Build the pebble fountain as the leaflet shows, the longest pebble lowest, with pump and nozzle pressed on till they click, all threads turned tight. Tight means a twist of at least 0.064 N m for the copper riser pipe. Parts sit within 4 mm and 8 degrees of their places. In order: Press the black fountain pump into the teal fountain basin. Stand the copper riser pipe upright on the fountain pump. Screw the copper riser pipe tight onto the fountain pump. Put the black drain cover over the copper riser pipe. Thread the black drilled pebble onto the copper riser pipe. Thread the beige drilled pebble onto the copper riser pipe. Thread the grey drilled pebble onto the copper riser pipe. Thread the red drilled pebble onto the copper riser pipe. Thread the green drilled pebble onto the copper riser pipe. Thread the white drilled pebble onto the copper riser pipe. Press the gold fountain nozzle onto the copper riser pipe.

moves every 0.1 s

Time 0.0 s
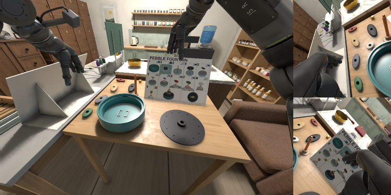C535 R531523362500600500482500598096t515488623i521606624m504606625r487607622l472604602e587519299 L434542342500600500518500402096t515512623i521394624m504394625r487393622l472396602e392533268 E490525

R500499499 L500499499
R500497498 L500497498
R501492497e499495499 L501492498e503500503
R501485497501500500500e498489497 L501485497501500500500e505497504
R500478497e497483496 L501479497e506492503
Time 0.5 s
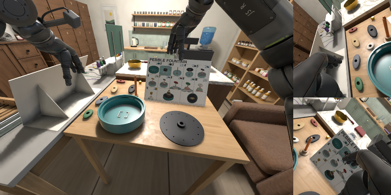C534 R531522363500600500482500598096t515488623i521606624m504606625r487607622l472604602e587519300 L434541343500600500518500402096t515512623i521394624m504394625r487393622l472396602e393535270 E490525

R500476497e495479496 L500476497e507487501
R500471497e495474494 L500471498e509481501
R501472499e494473494 L500471499e509480501
R500473500e494474494 L500473499e508480500
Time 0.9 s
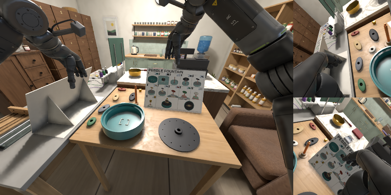C531 R530523370500600501482499598096t515488623i521606624m504606625r487607622l472604602e583521305 L433541349500600501518501402096t515512623i521394624m504394625r487393622l472396602e395539277 E490525

R500475500e495475495 L501475500e507480499
R500476499e496476495 L500477500e506480499
R500476499e497476495 L501476499e506480499
R500477499e497476496 L500476499e505480499
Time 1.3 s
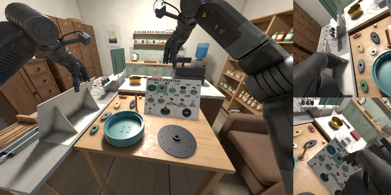C529 R529524375500600500482500598096t515488623i521606624m504606625r487607622l472604602e581521308 L432543355500600500518500402096t515512623i521394624m504394625r487393622l472396602e396542282 E490525

R500475499e496475496 L500475499e506479499
R500475500e496476496 L500475500e506479499
R500476500e496476497 L500477500e506480500
R500478500e497477497 L500477499e505480500
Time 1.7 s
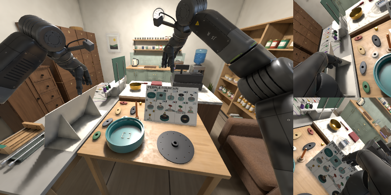C527 R528525380500600500482500598096t515488623i521606624m504606625r487607622l472604602e578521310 L431544359500600500518500402096t515512623i521394624m504394625r487393622l472396602e398543285 E490525

R500478499e497478498 L500478499e504481500
R500477499e497478498 L500477499e505481501
R500477499e497477498 L500478499e505482502
R500479499e497478499 L500479499e505482502
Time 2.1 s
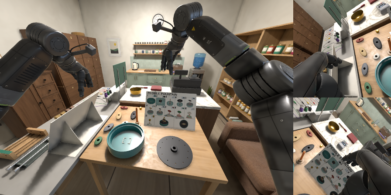C526 R527526383500600500482500598096t515488623i521606624m504606625r487607622l472604602e577523312 L430545363500600500518500402096t515512623i521394624m504394625r487393622l472396602e399546289 E490525

R500480499e498480499 L500480500e505483502
R500481500500500500500e498481500 L500481500e505485502
R500481500e499481500 L500481499500500500500e504486503
R500484499e502482501 L501484499e503487503
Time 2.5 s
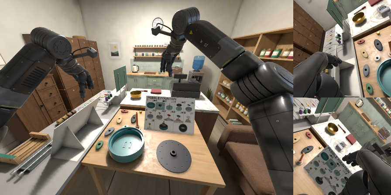C525 R527527385500600500482500598096t515488623i521606624m504606625r487607622l472604602e576523314 L430546364500600500518500402096t515512623i521394624m504394625r487393622l472396602e400549291 E490525

R501488498e502487501 L501488499e504493503
R501494498e500494501 Le504499504
Re498499501
hold
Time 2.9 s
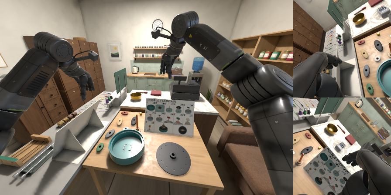C525 R527529385500600500482500598096t515488623i521606624m504606625r487607622l472604602e577524314 L430548365500600500518500402096t515512623i521394624m504394625r487393622l472396602e401552292 E490525

L499497498500500500500
hold
hold
B501500499
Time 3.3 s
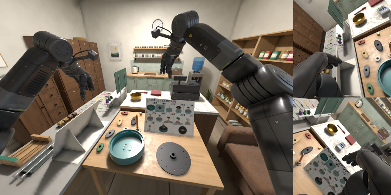C525 R527529385500600500482500598096t515488623i521606624m504606625r487607622l472604602e577524314 L430548365500600500518500402096t515512623i521394624m504394625r487393622l472396602e401552292 E490525

B507498495
B516495489
B526491482
L503501505 B534488476
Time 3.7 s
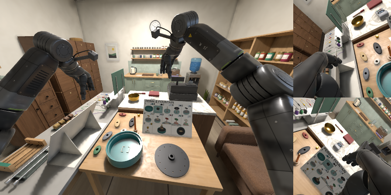C525 R527528386500600501482499598096t515488623i521606624m504606625r487607622l472604602e577524316 L430547365500600501518501402096t515512623i521394624m504394625r487393622l472396602e402552295 E490525

R503502506 B541485470
B547483466
B551482463
B554481461
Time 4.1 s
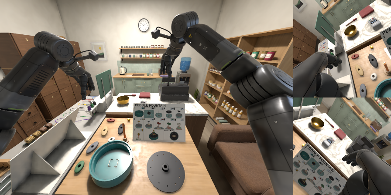C525 R527529386500600500482500598096t515488623i521606624m504606625r487607622l472604602e577524314 L430548365500600500518500402096t515512623i521394624m504394625r487393622l472396602e401552292 E490525

B555480460
B554480461
B552481463
B548483466
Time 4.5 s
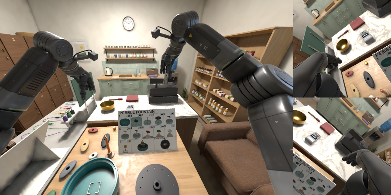C525 R527529385500600500482500598096t515488623i521606624m504606625r487607622l472604602e577524313 L430548365500600500518500402096t515512623i521394624m504394625r487393622l472396602e401552292 E490525

B541486470
R500498496500500500500 B533488475
B526491481
B517495488
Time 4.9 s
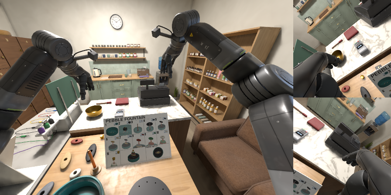C526 R527529384500600500482500598096t515488623i521606624m504606625r487607622l472604602e577524312 L430548364500600500518500402096t515512623i521394624m504394625r487393622l472396602e401551290 E490525

R498498496
hold
hold
hold
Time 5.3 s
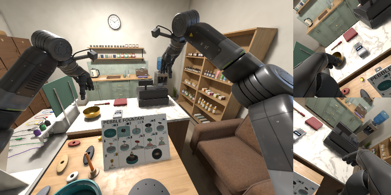C525 R527529385500600500482500598096t515488623i521606624m504606625r487607622l472604602e577524314 L430547364500600500518500402096t515512623i521394624m504394625r487393622l472396602e401551292 E490525

hold
L501501503
hold
hold
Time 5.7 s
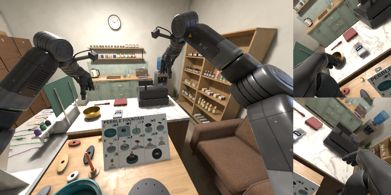C525 R527529386500600500482500598096t515488623i521606624m504606625r487607622l472604602e577524314 L430548365500600500518500402096t515512623i521394624m504394625r487393622l472396602e401552292 E490525

hold
hold
hold
B501501497
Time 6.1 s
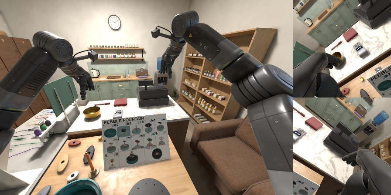C525 R527529385500600500482500598096t515488623i521606624m504606625r487607622l472604602e577524314 L430548365500600500518500402096t515512623i521394624m504394625r487393622l472396602e401552292 E490525

B502504488
B505509474
B508514459
B511518446
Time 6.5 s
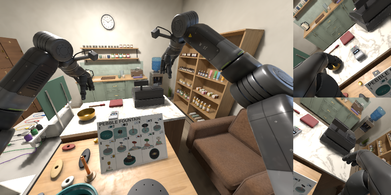C525 R527529386500600500482500598096t515488623i521606624m504606625r487607622l472604602e576524314 L430547365500600500518500402096t515512623i521394624m504394625r487393622l472396602e400552293 E490525

B513521436
B515523429
B516523427
B516524425
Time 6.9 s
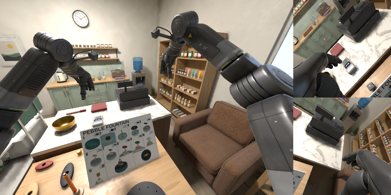C525 R527529386500600500482500598096t515488623i521606624m504606625r487607622l472604602e577524314 L430548365500600500518500402096t515512623i521394624m504394625r487393622l472396602e402552293 E490525

B515523428
B514522433
B512519443
B509515454
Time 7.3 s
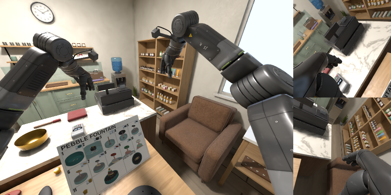C525 R527529385500600500482500598096t515488623i521606624m504606625r487607622l472604602e577524314 L430548365500600500518500402096t515512623i521394624m504394625r487393622l472396602e401552292 E490525

B506510468
B503505484
hold
hold
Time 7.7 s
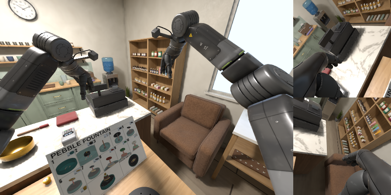C525 R527529385500600500482500598096t515488623i521606624m504606625r487607622l472604602e577524314 L430548364500600500518500402096t515512623i521394624m504394625r487393622l472396602e401552292 E490525

hold
hold
hold
R499499499 E502501
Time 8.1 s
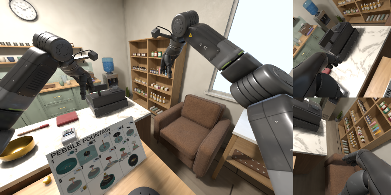C525 R527529385500600500482500598096t515488623i521606624m504606625r487607622l472604602e577524314 L430548365500600500518500402096t515512623i521394624m504394625r487393622l472396602e401552292 E490525

E516506
E541515
E573527
E604538
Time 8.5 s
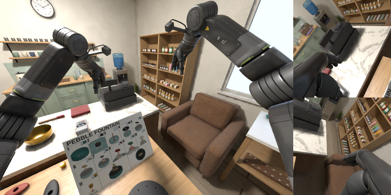C528 R547528381500600500496500600096t515488623i521606624m504606625r487607622l472604602e587523303 L449547373500600500504500400096t515512623i521394624m504394625r487393622l472396602e410551305 E498528

E630548
E649555
E660559
E661559
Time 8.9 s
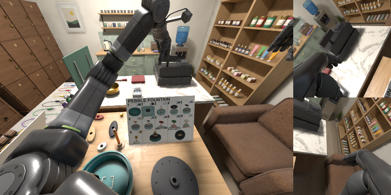C541 R623524331500600500552500586096t515488623i521606624m504606625r487607622l472604602e613519245 L536543380500600500448500414096t515512623i521394624m504394625r487393622l472396602e467547345 E531540

E653556
E635550
E609541
R499499499 E578529
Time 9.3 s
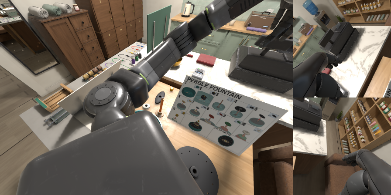C553 R658520247500600500591500541096t515488623i521606624m504606625r487607622l472604602e601515181 L615539336500600500409500459096t515512623i521394624m504394625r487393622l472396602e537543347 E566553

hold
hold
hold
hold
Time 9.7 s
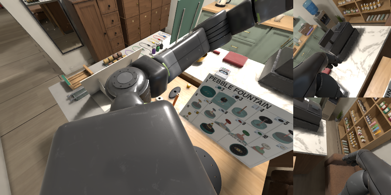C556 R658519224500600500596500527096t515488623i521606624m504606625r487607622l472604602e592514168 L629538319500600500404500473096t515512623i521394624m504394625r487393622l472396602e554542341 E575556

hold
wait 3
Li499500500m500510500r500504501
Li497500500m500534493r500524499l501512505
Li495500500m501555471r501558481l504543504
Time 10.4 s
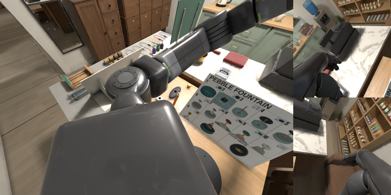C556 R658519224500600500596500527096t515488623i521606624m504606625r487607622l472604602e592514168 L629538319500600500404500473091t515512623i519394624m504418622r487410622l473403606e554542341 E575556

Li495500500m502549457r502559455l507563480
Lm502527462r503538450l506550456
Lr501511465l503522458
Lm501503492r501501486l500502476
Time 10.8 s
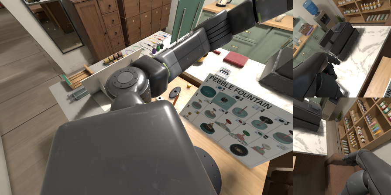C556 R658519224500600500596500527096t515488623i521606624m504606625r487607622l472604602e592514168 L629538319500600500404500473072t515512623i515395624m506457579r490460570l479462565e554542341 E575556

Lm500500495l500499494
Lm500500496r500500498l501500498
L500502502500502500500t500496501i500510502l501499498
L503512509499507500500t500490502i500516502m500500499
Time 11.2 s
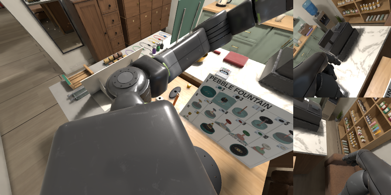C556 R658519224500600500596500527096t515488623i521606624m504606625r487607622l472604602e592514168 L629539319500600500403500475066t515510624i515400625m506457575r490460567l479461561e554542341 E575556

L505525518498514500500t500489501i500516501
L507539525497520500500t500487500i500504500l500500499
L507547529496523499500t500490500i500503500
L505550529496524499500t500493501i501510500m500500499r500499499l500500499
